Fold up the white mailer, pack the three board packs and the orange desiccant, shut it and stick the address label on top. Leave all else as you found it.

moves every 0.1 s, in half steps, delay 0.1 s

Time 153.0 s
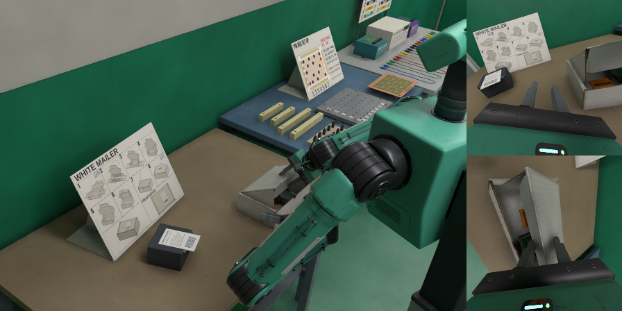C532 R570758635450578537437438547039e677694657 L547763583418525551557545569030e531739487

R507526495510500515500 L434508448448500516500e453458474
R504516496491500491500 L434508448448502518500e457458475
R504504498476502467500 L432506448448502518500
R506500499469502456500 L432506448448500516500
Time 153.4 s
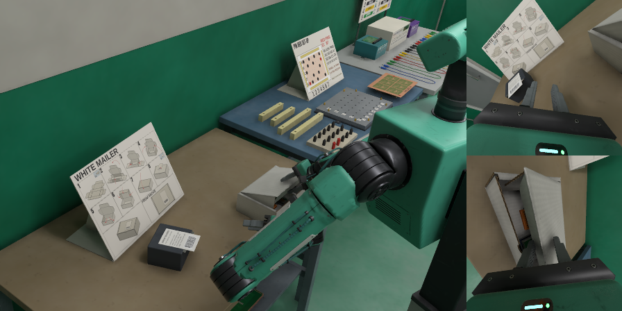C532 R571763634445573541442431543039e680699655 L532765572415532541549575544030e520729481

R511500493465500454509 L431506450448500516500
R517500490465500454500 L432506448448500518500
R522498486467502454519 L434504448452500516500e468456482
R526498485469502456500 L436504448464500512500e468454478
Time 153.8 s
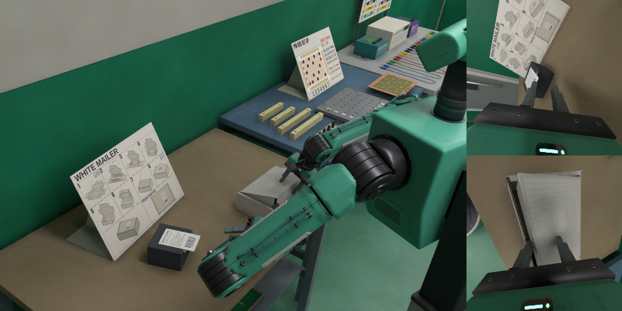C532 R573763632472594521425465556049e671690658 L517766561411535528539592510030e513720475

R524500483472500462517 L445502457479500508500
R518510488481500476500 L469502474490500503500
R509518495489500487500e485502494
R506524497495500493500
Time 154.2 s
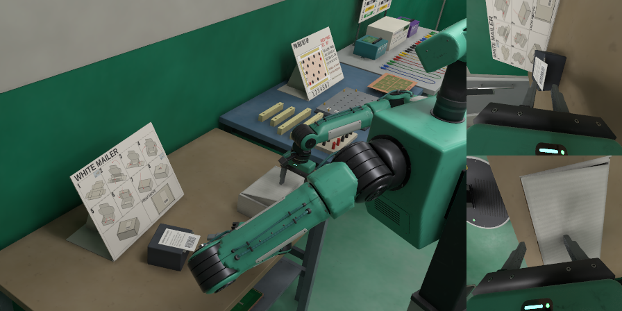C532 R576763629497600502420496560080e665687657 L505767553409534522533594492030e508712470

R504524498
R504520500
R502514500
R502508500
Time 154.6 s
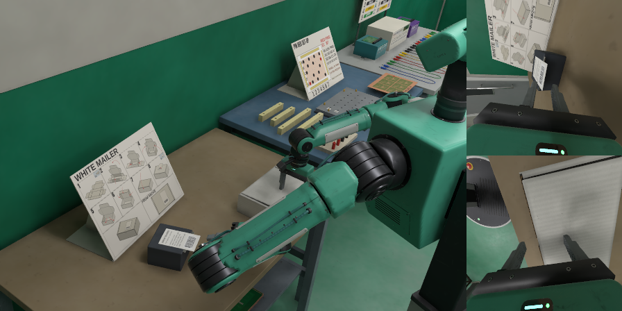C532 R577768629500600500420500560079e663689656 L506767553409534522533594492030e508712470

R502490502
R498450504
R498424518
R514444552
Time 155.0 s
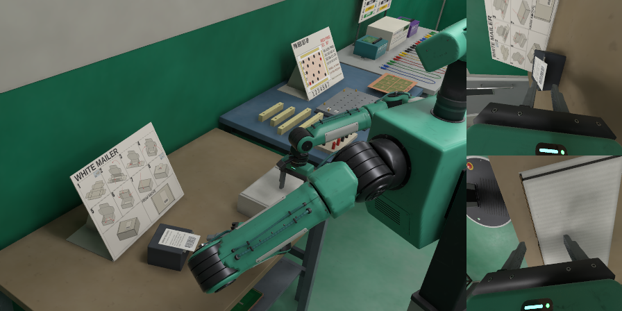C532 R576765629500600500420500560079e663687656 L505767553409534522533594492030e508712470

R531476582500500500460
R539490597500500500460
R539490599500500500460e543478515
R537490595500500500464
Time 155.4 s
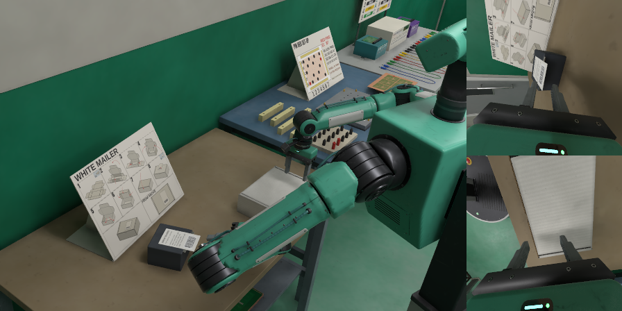C532 R581757645500600500420500560054e671682660 L506767553409534522533594492030e508712470

R535490593
R534490591
R529492578
R520494549
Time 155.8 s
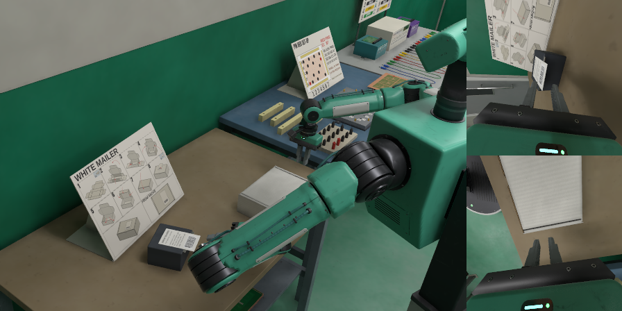C532 R588755665500600499420500560018e680679662 L506767553409534522533594492030e508712470

R508496517
R504498502
hold
hold
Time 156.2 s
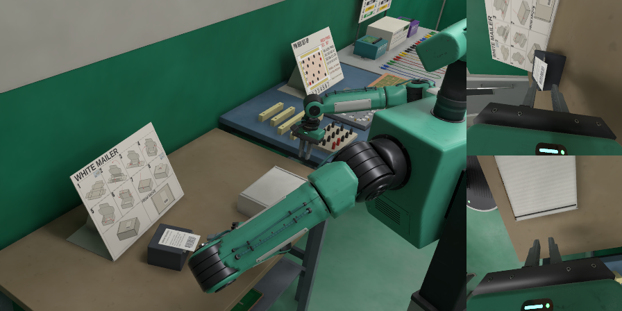C532 R591755672500600500420500560018e682678663 L506767553409534522533594492030e508712470

hold
hold
R500498498
R498498498 L500498498
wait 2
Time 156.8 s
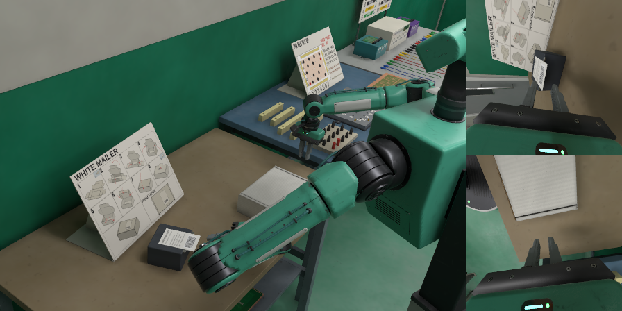C532 R591755672500600500420500560018e682678663 L506767553409534522533594492030e508712470

hold
L491508505500498500500
L479518510500496500500
L462516512
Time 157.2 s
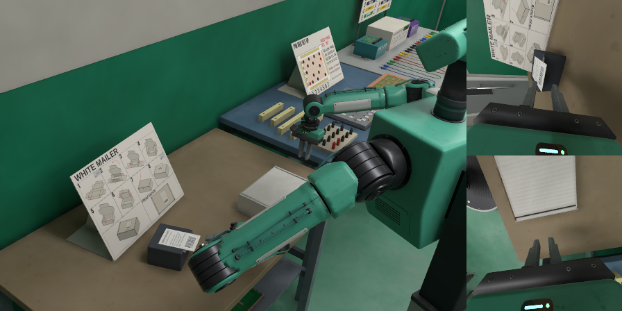C532 R591755672500600500420500560018e682678663 L504769554408534521534594492030e508712470

L452508511
L457502509
R504498498 L471500507
L486500502
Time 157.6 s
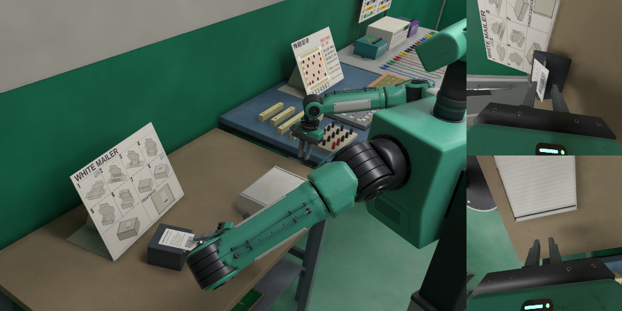C532 R590755672500600500420500560018e681678663 L495771556408534520533594492030e507711471

L494498499
hold
hold
L502498500502500500470
hold
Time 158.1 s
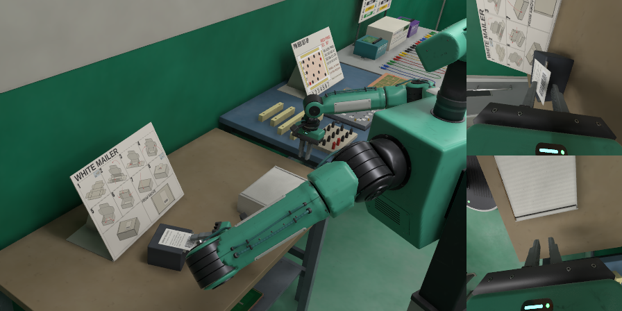C532 R591755672500600500420500560018e682678663 L493771556408534520534594492030e507710471

hold
hold
L504506498498500498500
L504502498
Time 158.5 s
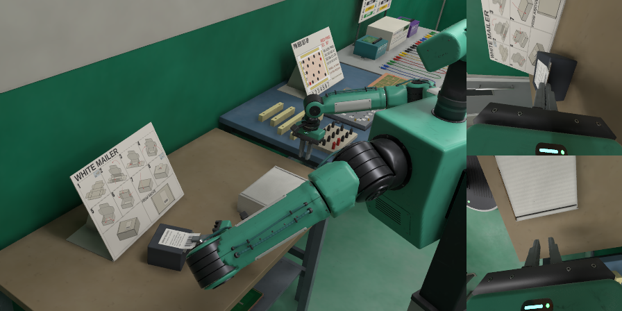C532 R591754672500600500420500560018e682678663 L493769556408532521531595494000e507710471

L504488498
L504466498
L506446499
L506436497e484470496
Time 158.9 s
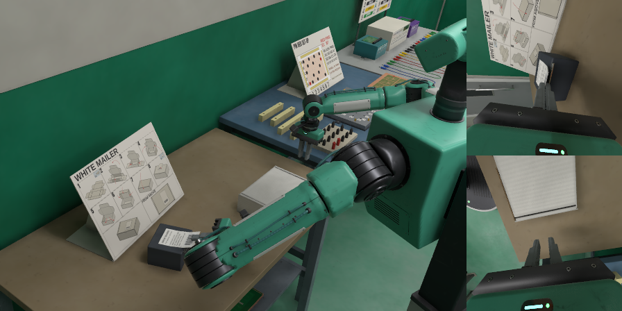C532 R590755672500600500420500560018e682678663 L493767556408534520533594493000e506709470

L508438503
L529452528500504500500
L558468555500508500500
L574482571500510502500
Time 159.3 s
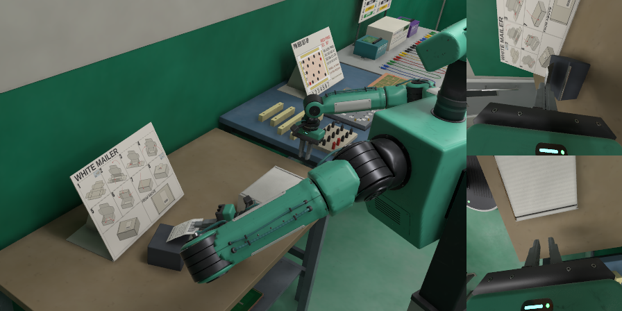C532 R591755672500600500420500560018e682678663 L496754559409534521534594492000e504705470

L578492574500512502500e518552573
L578496574500512502500e521548575
L578498574500514500500e525546575
L578498572500514500500e529542576
